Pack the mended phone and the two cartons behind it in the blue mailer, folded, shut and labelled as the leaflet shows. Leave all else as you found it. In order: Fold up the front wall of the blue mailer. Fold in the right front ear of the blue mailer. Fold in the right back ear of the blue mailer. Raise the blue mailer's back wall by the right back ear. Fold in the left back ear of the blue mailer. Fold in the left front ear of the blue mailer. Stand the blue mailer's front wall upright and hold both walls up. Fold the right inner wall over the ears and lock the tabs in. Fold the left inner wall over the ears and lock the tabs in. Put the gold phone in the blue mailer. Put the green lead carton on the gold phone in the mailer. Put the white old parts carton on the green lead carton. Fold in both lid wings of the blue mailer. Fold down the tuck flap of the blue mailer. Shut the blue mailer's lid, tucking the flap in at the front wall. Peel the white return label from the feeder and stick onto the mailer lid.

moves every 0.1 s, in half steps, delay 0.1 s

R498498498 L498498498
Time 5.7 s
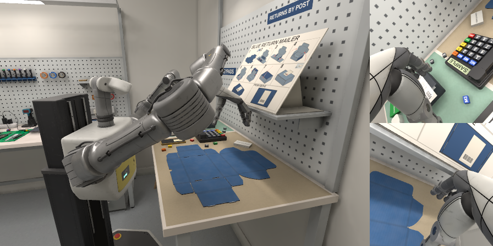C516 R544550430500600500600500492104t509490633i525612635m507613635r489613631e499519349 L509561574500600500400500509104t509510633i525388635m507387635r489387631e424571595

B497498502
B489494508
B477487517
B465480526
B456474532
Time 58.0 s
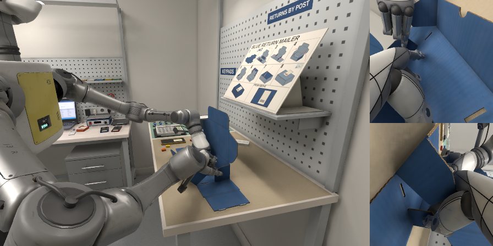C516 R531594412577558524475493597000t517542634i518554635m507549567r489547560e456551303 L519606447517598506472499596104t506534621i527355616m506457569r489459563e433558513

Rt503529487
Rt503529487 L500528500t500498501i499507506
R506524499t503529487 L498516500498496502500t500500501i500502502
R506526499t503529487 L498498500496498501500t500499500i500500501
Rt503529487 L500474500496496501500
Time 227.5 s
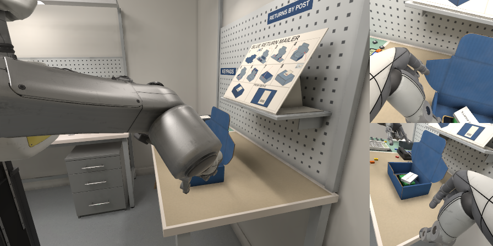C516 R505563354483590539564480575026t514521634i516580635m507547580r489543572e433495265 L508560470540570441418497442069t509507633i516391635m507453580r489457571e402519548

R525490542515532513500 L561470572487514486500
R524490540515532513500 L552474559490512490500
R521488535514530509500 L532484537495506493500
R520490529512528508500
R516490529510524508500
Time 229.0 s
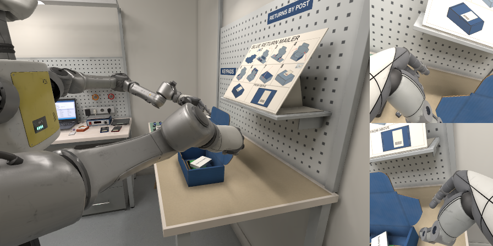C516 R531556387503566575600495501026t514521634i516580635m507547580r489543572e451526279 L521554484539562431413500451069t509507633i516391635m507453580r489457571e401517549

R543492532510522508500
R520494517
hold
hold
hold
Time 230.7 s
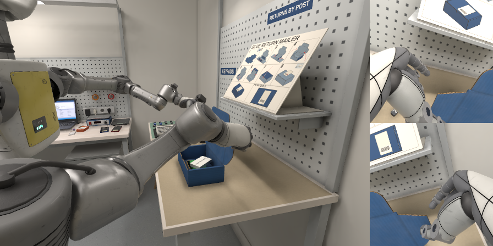C516 R540560399509562578599500488018t515528634i516577635m507547580r489543572e458537291 L524560478538561431412500452061t510501634i516396635m507453580r489457571e407524545

R500522531t501505500i500496500 L511520471t501494500i500505500
Rt501504500i500496500 Lt501494500i500505500
Rt501504500i500495500 L495496497t501494500i500505500
Rt501504500i500495500 Lt501494500i500505500
Rt501504500i500495500 L498500500t501495500i500505500
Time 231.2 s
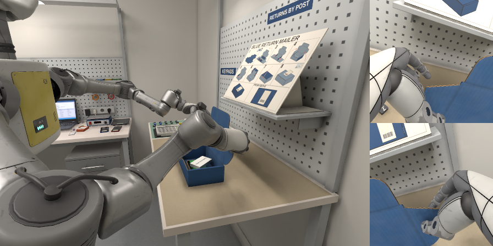C516 R540564404510562578599500488008t516535634i517570635m507547580r489543572e459541294 L526564473538562431412500452047t512491634i516404635m507453580r489457571e409528543

Rt501504500i500495500 Lt501495500i500505500
Rt501504500i501495500 Lt501495501i500505500
Rt501504500i501495500 Li500505500
Rt501504500i501495500 Lt500498500i500505500
Rt501504500i500495500 Li500505500
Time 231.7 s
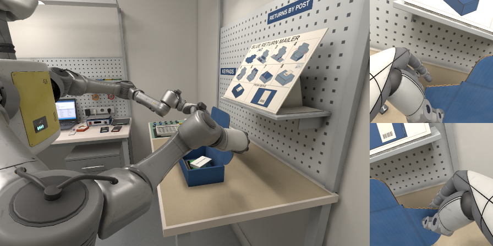C516 R540564404510562578599500488000t517541634i518563636m507547580r489543572e459541294 L526564474538561431412500452036t513484634i516413635m507453580r489457571e409528543

Rt501505500i500495500 Li500505500
Rt500499500i500496500 Lt500499500i500505500
Rt501509497i502491497m500500499r500500499 Lt500498500i500505500
Rt502518493i503483493m500500496r500500497 Lt501497500i500505500
Rt503525489i504479489r500500497 Lt501496500i500505500
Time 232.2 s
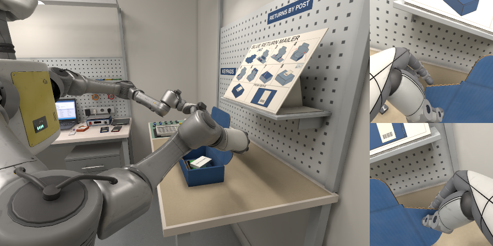C516 R540564404510562578599500488000t517542635i518558636m507547580r489543571e459541294 L526564474538561431412500452030t513483634i516421635m507453580r489457571e409528543

Rt503524490i504480490m500500496r500500497 Lt501496500i500505500
Rt502523490i504479490m500500497r500500497 Lt501496500i500505500
Rt502522491m500500497r500500497 Lt501496500i500505500
Rt502522491m500500497r500500497 Lt501496500i500505500
Rt502522491m500500497r500501497 Lt501496500i500505500
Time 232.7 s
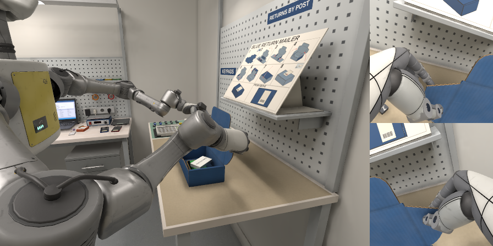C516 R540564404510562578599500488000t518544634i518558635m507547574r489543566e459541294 L526564474538561431412500452020t514476634i517428636m507453580r489457571e409528543

Rt502522490m500500497r500501497 Lt500496500i500506500
Rt502522490m500500497r500501497 Lt500496500i500506500
Rt502522490m500500497r500501498 Lt501496500i501506500
Rt502522491m500501498r500501498 Lt501496500i501506500
Rt502522491m500501498r500502499 Lt501496500i501506500
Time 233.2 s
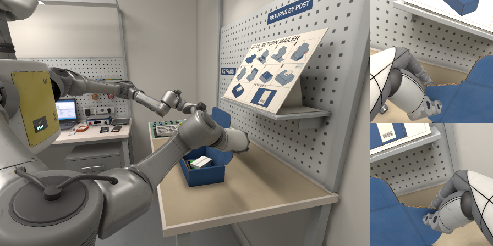C516 R540564404510562578599500488000t518545634i518558635m507547569r489545561e459541294 L526564474538561431412500452010t515470634i517437636m507453580r489457571e409528543

Rt502522491i504478490m500501499 Lt501496501i501506500
Rt502522491 Lt501496500i501505499
Rt502522491 Lt501495500i500502499
Rt502522491 Lt501494500
Rt502522491
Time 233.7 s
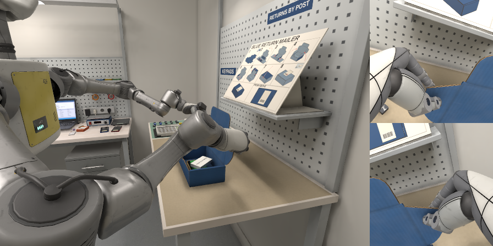C516 R540564404510562578599500488000t518544634i518558635m507549568r489547560e459541294 L526564474538561431412500452000t516464634i518443636m507453580r489457571e409528543

Rt502522491 Lt501495500
Rt502522491 Lt501495500
Rt502522491 Lt500498499i500502499
Rt502522491 Lt501491497i502511496m500500498r500500499
Rt502522491 Lt502483493i504519492m500500496r500500497
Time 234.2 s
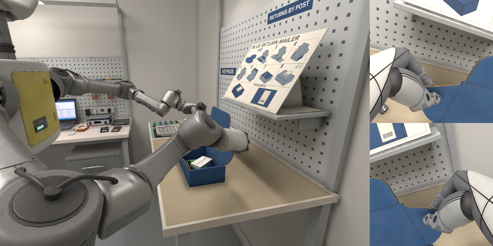C516 R540564404510562578599500488000t518544634i518558635m507549568r489547560e459541294 L526564474538561431412500452000t517459634i518442635m507453580r489457571e409528543

Rt502522491 Lt502479491i504522490
Rt502522491 Lt502479491m500500497r500500497
Rt502522491 Lt502480492m500500497r500500497
Rt502522491 Lt502480492m500500497r500500497
Rt502522491 Lt502480492m500500497r500500497
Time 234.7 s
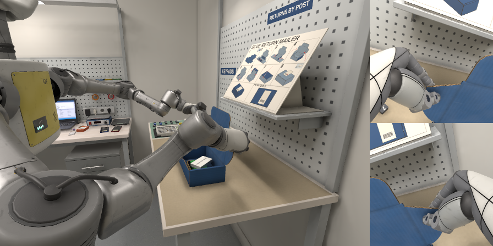C516 R540564404510562578599500488000t518544634i518558635m507549568r489547560e459541294 L526564474538561431412500452000t517458634i519444635m507452574r489456566e409528543

R500496498t502522491 L498494500t502480492m500500497r500499497
Rt502522491 L496494501t502480492m500500497r500499497
Rt502522491 Lt502480492m500500497
Rt502522490 Lt502480492m500499497r500499498
R497498496t502522490 Lt502480492
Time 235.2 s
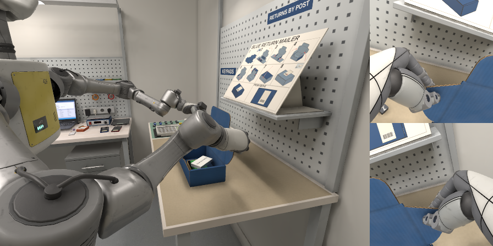C516 R541564404510562578599500488000t518544634i518558635m507549568r489547560e460541295 L526564474538561431412500452000t517458634i519444635m507452569r489455561e409527543

Rt502522490 Lt502480492r500499499
R491498498500510500500t501522491 L493498497500490500500t502480492r500499499e504506497
R482498500500526500500t501522491e497532515 L484496493500474500500t502480492
R474496501500536500500t501522491 L478496490500462500500t502480492
R472494502500540500500t501522491 L477494488500460500500t502480492
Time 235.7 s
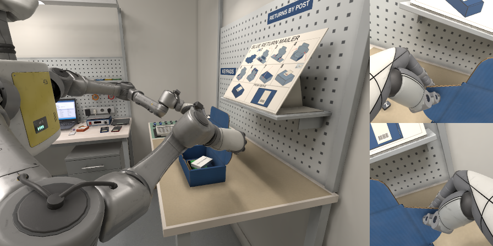C516 R538563404521562576596500473000t518544634i518558635m507549568r489547560e459546296 L524563473548562438421500439000t517458634i519444635m507451568r489454560e409531542

R473498505500542500500t501522491 L478496484500460500500t502480492
R473498507500542500500t501522491 L480496482500460500500t502480492
R472498514500540500500t501522491e514534558 L481498477500460500500t502480492e539532462
R469496518500540500500t501522491e519530568 L480496469500460500500t502480492e548530454
R465496531500538500500t501522491e523530583 L481494457500460498500t502480492e557542438
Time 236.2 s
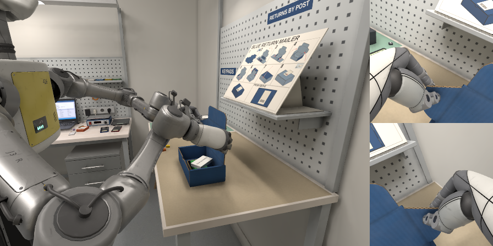C516 R533563405547562563580500440000t518545634i518558635m507549568r489547560e460556308 L520563470567562459448500415000t517457634i519444635m507451568r489454560e415540535

R464498546500536500500t501521491e522530600 L484496442500462500500t502481492e561562417
R460502545500528500500t501521491e515526587 L481504443500472500500t502481492e545570420
R453512530500516500500t501521491e501526555 L468514453500484500500t502481492e517570440
R446520515t501521491e490526520 L457520466t503480492e493558467
R444526507t501521491e484524499 L450526473500502500500t503480492
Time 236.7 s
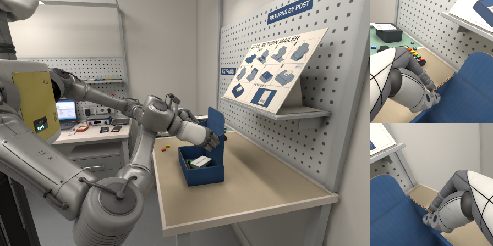C516 R524565410560561551565499424000t518545634i517560636m507549568r489547560e462563323 L514565461575561475468500405000t517458634i518442636m507451568r489454560e422555521

R449536502t501520492i505475489 L453534479t503480492e473540497
R455542501t501520492 L458540482t503480492e465554489
R460550502t501521491e468538492 L464548483t503480492i504524489e462566481
R466554503501494504500t501521491e459552498 L468552484t503480492e457566480
R472558502t501521491e456550496 L475556487t503480492e460554485
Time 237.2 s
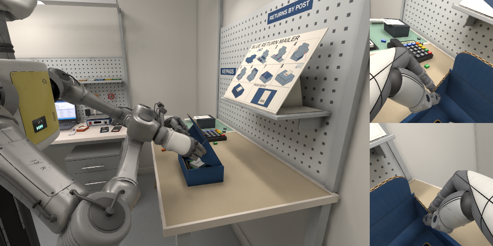C516 R513574409560561552566499425000t517544634i517560636m507549568r489547560e455572321 L503574459575561475468501405000t517458634i518442636m507451568r489454560e413569518

R478560502t501522491e458544496 L481558487t503480492
R487548505t501522491e467532498 L488546490t503479492
R493526505t501522491 Lt503479492
R499510504t501522491 Lt503479492
R499506504t501522491 Lt503479491
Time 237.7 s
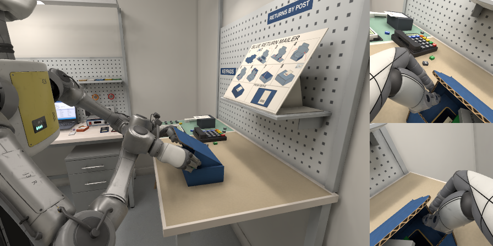C516 R510582409560561552566499425000t517544634i517560636m507549568r489547560e448578321 L500583458575561475467501405000t517459634i518442635m507451568r489454560e408574516

Rt501521492i505476490 Lt502480492i504522490
R499504504t500510497i502488496 Lt501490497i502511496
R499500504t500500499i500501500 L499498496t500500501i499500500
R498498502t500500499 L499496496t500501500i500499500
Rt500500499 L499494496
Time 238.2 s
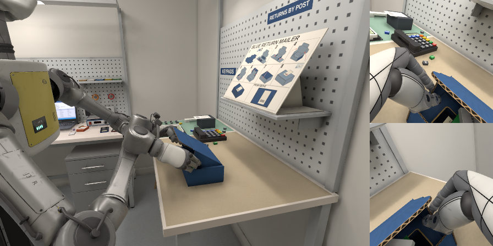C516 R510582409559561552566500425000t517542634i517562636m507549568r489547560e448578321 L500582458575561474467500406000t517461635i517440636m507451568r489454560e408574517

R498496500i500500499 L499494496t500500499i500500499
R498494500t500499500i500501499 L498494498t500501499i500500499
R498494500500500500500t499494500i499504499m500500501r500499501 L498494498t499505499i499495499m500500501r500501501
R496494499t498491500i499507499m500498504r500498505 L498494498t499508500i499491499m500501505r500502505
R496494499t498489500i499510499m500497505r500499506 L498494498t499509500i499488499m500501504r500502508
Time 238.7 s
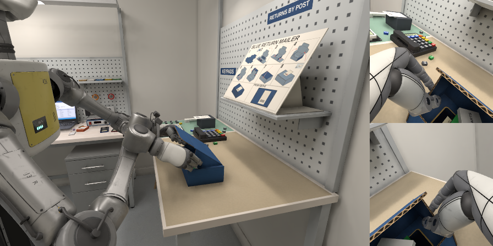C516 R509581409558562553567500426005t516537634i517567635m507548569r489545562e448578321 L500581458574561473466500406007t516465634i517434635m507452570r489455562e408573517

R498494498i500507500m500500506r500499506 L496494501i499490500m500501507r500501508
R491484487i500502501m500500505r500499505 L485484507i500496500m500500505r500501505
R478468472i500498501r500499504 L469468518i500501501m500499504r500500503
R468456460m500500502r500499503e498490468 L456458525t500500501i500503501m500500502
R465454456m500500502e499486465 L452456526m499500502r500500501
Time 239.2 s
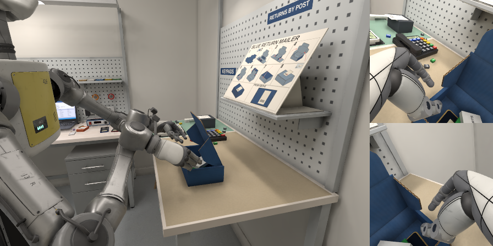C516 R505575403558562553567500426014t515529634i516573636m507547577r489543571e448577317 L493575462574561473466500406016t515471634i516427636m507453577r489456571e406572520

R475468466m500500502 L465466521m499500502
R489484484m499500502 L484484509m500500502
Rm499500502 Lm500500502
Rm500501502
hold
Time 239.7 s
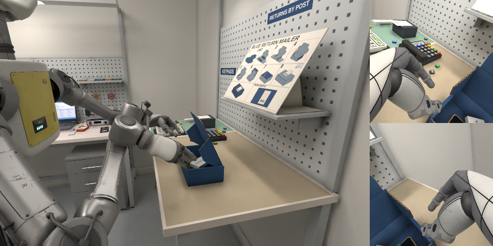C516 R503572400558562553567500426014t515529634i516572636m507546579r489543571e448576314 L490572464574561473466500406015t515471635i516427636m507453580r489457571e404571523

hold
hold
hold
hold
R483486507489492494500t500498501i500502500 L503498504509512496500t501497500i500504500
R469472516478484490500t499495500i500505499 L506498509521524492500t501494500i500506500e481464547
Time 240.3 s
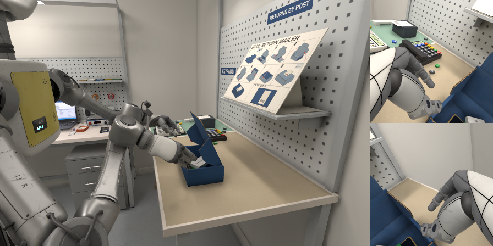C516 R503572400558562553567500426014t515529634i516572636m507547580r489543571e448575314 L490572464574561473465500406015t515471635i516427636m507453580r489457571e403570524

R462464524471478487500i500505500 L505498515524530489500t501494500i500507500e474452556
R464464525471478487500 L505498517524532489500t501495500i501507500
R470466524473478487500 L507498515525532491500t501495500i501507500
R474466525471478487500e536462515 L507498513527532491500t501495500i501507500
R481466526471478487500e540456517 L509496513526530489500t501495500i501507500
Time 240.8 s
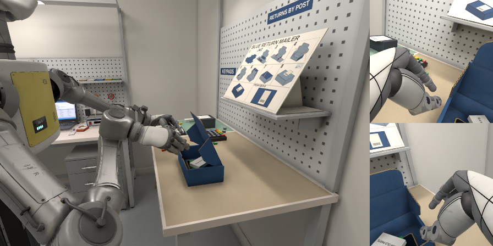C516 R494563406556568547578475443022t514524634i516578636m507547580r489543571e457567317 L493572467571562467443524421001t516462635i517438636m507453580r489457571e396559537

R485464527473480487500e538456517 L507496515524530489500t501495500i501506499
R491466526473480489500e536456515 L507498515524530489500t501495500
R495464527471478489500e535452513 L507496513524532489500t500499499i500502499
R500464529471478487500e535448513 L509498513524532489500t501494498i501507498m500500499r500500499
R502464530473478487500e533446512 L509496513527532491500t501495498i501506498m500500497r500500497
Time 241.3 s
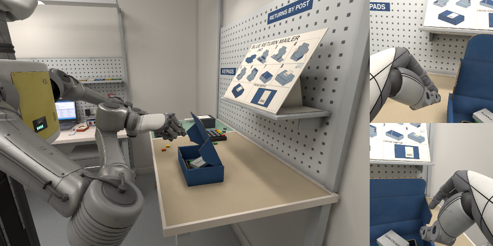C516 R492555413556573539583454468022t514524634i516578636m507547580r489543571e466555322 L495572470568563463429545446000t517458634i518444636m507453580r489457571e390548546

R506466531473478487500 L509496513527530491500m500500496r500500497
R511466533471478489500 L507494513524530489500t500496499r500500497
R516466531473478489500 L509496513524532489500m500500497r500499498
R523464532473478487500 L509496513524532489500r500499498
R529466533473478487500e523432504 L509496513524530489500e489484508
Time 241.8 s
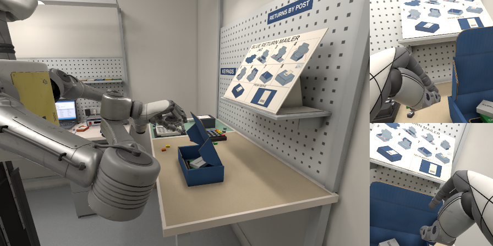C516 R495546421557576531580440497022t514524634i516578636m507547580r489543571e473541325 L498571474563567460423560479000t517457634i518445635m507453575r489456567e385541550

R534466536473478487500e521430504 L508496511525530491500m500500499e491494504
R536466536473480487500e517434505 L508494511525532491500e486514501
R533468532475480489500 L508496509525532491500i501504499
R520478518484488493500 L508498511526530489500
R507490505 L508498511524530489500t501497499
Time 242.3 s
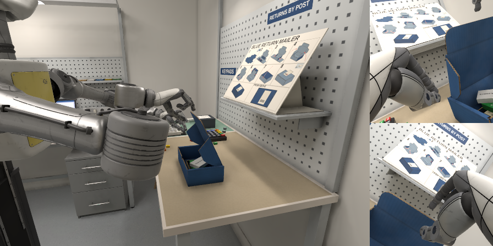C516 R504538431561576523571435526022t514524634i516578636m507547580r489543571e478526327 L500571477558570459428568514000t517457634i519444636m507453574r489456566e381547549

L507498513525530491500
L506496511525530491500
L508494511524530489500
L510496508524530489500
L512496508525530491500
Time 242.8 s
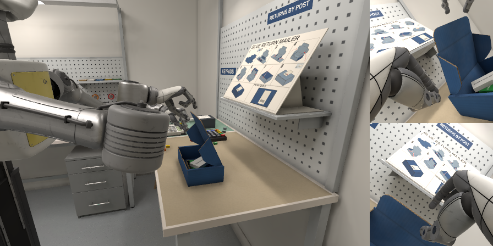C516 R505538431561576523571435527022t514524634i516578636m507547580r489543571e478526327 L502571481554574460443567547000t517458634i519445636m507453574r489456566e383563540

L514496507525530493500
L523498504524532495500i500503499
L536502499520534498500
L561510490516534507500
L584514479511534516500
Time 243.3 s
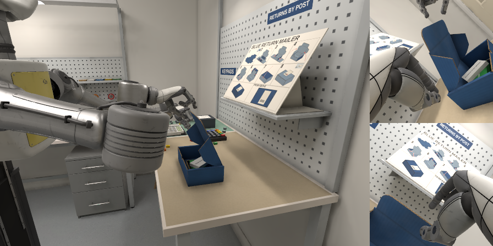C516 R505538431561576523571435527022t514524634i516578636m507547580r489543571e478526327 L509572482546580461464557573000t517458634i519445636m507453574r489456566e400558535

L596518471508534521500
R499498496 L595518463506532521500
L579520446507524517500
L557520428509518513500
L532524414507510507500
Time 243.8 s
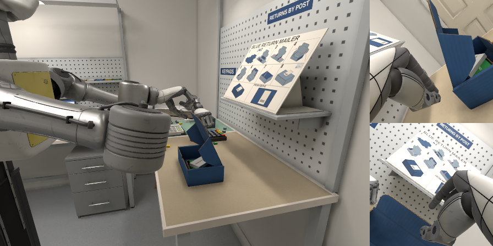C516 R505538431561576523571435527022t514524634i516578636m507547580r489543571e478526327 L531578472521587456477548584000t517458634i519445636m507453574r489456566e436545511

L517524409507506503500
L510526408507504503500
L513524410505504503500
L512524414504502501500
L509518423504502501500
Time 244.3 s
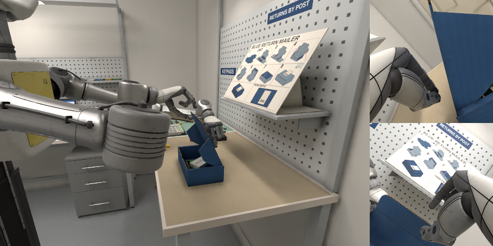C516 R505538431561576523571435527022t514524634i516578636m507547580r489543571e478526327 L536585449514590458481544588000t517458634i519445636m507453574r489456566e444545495

L501510453
L497502482t501497498
L496498501500500498500
hold
hold
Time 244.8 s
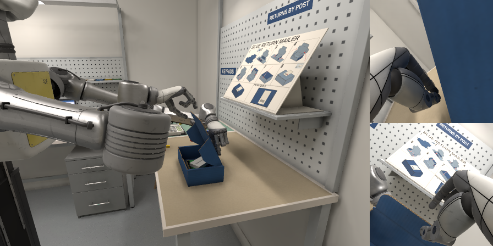C516 R505538431561576523571435527022t514524634i516578636m507547580r489543571e478526327 L537587441514590460482542589000t517458634i519445636m507453574r489456566e445545491

R509516504503500493500t500502500i500497499 L487506496
R518532511504500489500t501505501i500494500 L479514496500502500500
R525538513t501505500 L475514497
R527532511501500496500t501505500i500496500e496516503 L479504498
R515518505t501505500i500494500 L485500497
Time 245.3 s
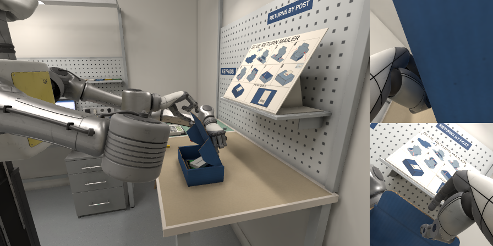C516 R509544433565572524568431526015t515529634i517573636m507547580r489543571e477531328 L534590441514590460483542589000t517458633i519445636m507453574r489456566e442549495

R504506501i500494500
Rt500504500i500494500
Rt501504500i501494500 Lt502489497i502511496
Rt501504500i501494500 Lt502488496i502512495m500500498r500499498
Rt501504500i501494500 Lt502488496m500500497r500499497
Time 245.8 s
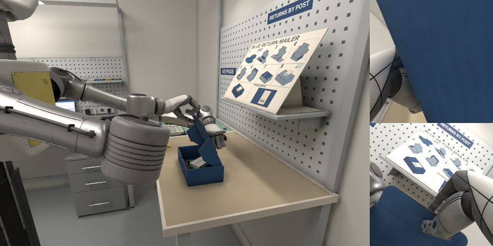C516 R511546433565572524567430525004t516535634i517564636m507547580r489543571e477531328 L533590440514590460483542589000t517457634i519446635m507453574r489455566e442549495

Rt501504500i501494500 Lt502488496i501512495m500500497
Rt501504500i501494499 Lm500500497r500499497
Rt501504500i500498499 Lm500499497
R496498499502500498500t501504500 Lt501487496
R493502497507500484500t501509497i502489496m500500499r500500499 Lt501487496
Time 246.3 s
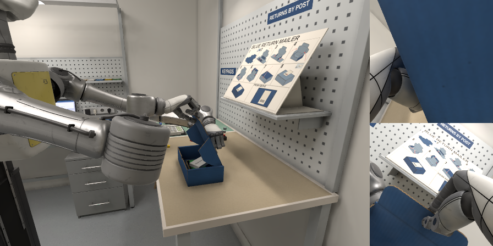C516 R511546433566571524567430525000t517541635i518559636m507547580r489543571e477531328 L533590440514590459483542589000t517457634i519446635m507452568r489454561e442549495

R489506498511500471500t502518492i504478491m500500496r500500497 Lt501487496r500500499
R487508496513500463500t503526488i506470486e489538504 Lt501486495i502514494
R485510497515500460500t502526488m500500497r500500497e490534502 Lt501483494i502517493
R485512497517500460500t502526488m500500497r500500497e489536504 Lt502481492i503520491
R485514497515500460500t502526488m500500497r500500497e489536506 Lt502483494i501518492
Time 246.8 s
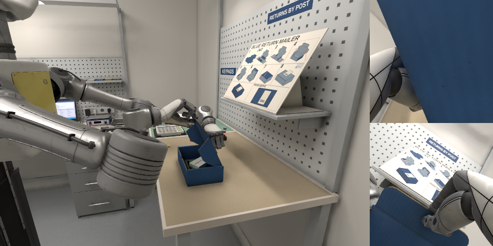C516 R509547433582549530546413517000t517542634i518556635m507547576r489543568e474540328 L533590440514590459483542589000t518455634i522445636m507452568r489454560e442549495

R485518497513500465500t502526488m500500497r500500497e489534508 Lt501487495i500515494m500500499
R483522495511500471500t502526489m500500497r500501497 Lt501484494i503517493
R479530496t502525489m500500497r500501497 Lt502481492i504520491
R479538496503500493500t502525489m500500497r500501497 Lt503478491i504523490
R485544497t502524489i506472486m500500497r500501498 Lt503475489i505525488
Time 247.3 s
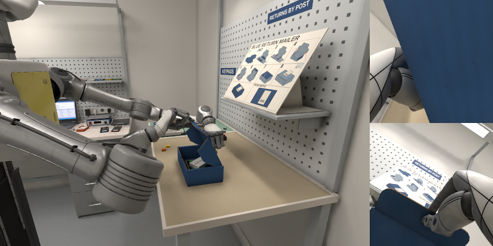C516 R505551432590527533525404509000t517543633i518556636m507547571r489544562e471549329 L533590440514590460483542589000t517456634i518446635m507452567r489454560e442549495

R494548499t502523490m500501498e491522504 Lt503475489i505524488m500500501
R500552500t502522490r500502499e493518505 Lt501488497i501509497m500500503r500500502
R502550502t502523490m500501499 Lt503472488i505525487r500501502
R504534501t502525489 Lt504470487i506527486m500500501r500500501
Rt502526488 Lt504471487m500500499r500500499
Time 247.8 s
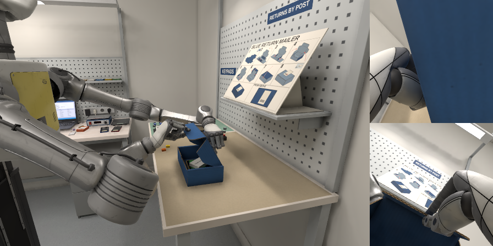C516 R502561431591524534523403508000t517541634i518557636m507549568r489547560e469554330 L533590440514590459483542589000t517456634i518446635m507452570r489454562e442549495

Rt502527488i506471485 Lt503471487
Rt502527488 Lt503471487m500500499
Rt501520492i504478490 Lt503471487
R506506501t500507498i501492498 Lt503471487m500500499r499499499
R504500501t500499500i499500500 Lt503471487
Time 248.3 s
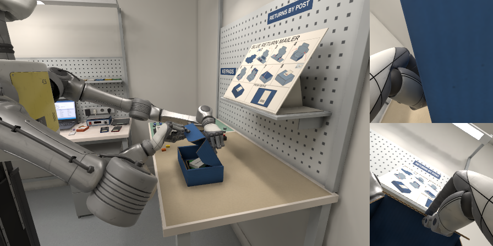C516 R502561431591524534522403508000t517541634i518558636m507549568r489547560e469554330 L533590440514590459483542589000t517456634i518446635m507452568r489454560e442549494

R502492502 Lt503471487
R500488500i500500499 Lt503471487
R500486500t500501500i500502500 Lt503471487
R500484500498500502500t500498499i499508501 Lt503471487
R500484500497500505500t499494499i499512499m500499504r500499503 Lt503471487
